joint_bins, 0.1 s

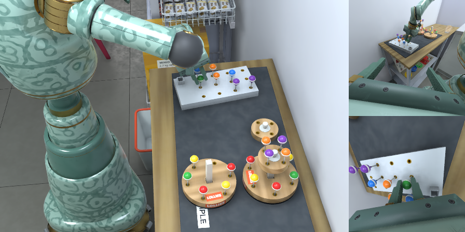R joints 73 50 -110 108 63 -73 25, 427 -262 78, 30 -9 -95, -90 28 -32, 23. L joints 5 65 -42 124 124 -27 96, 315 133 199, 27 -90 -35, -96 -20 -22, 110. Torso joints 452. Base. Camera -205 -1184 1095, 33 59 -73, 84 -54 -6

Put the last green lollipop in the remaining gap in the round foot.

130 129 128 130 130 126 128 43 128 128 128 128 128 128 128 255 128 128 128 128
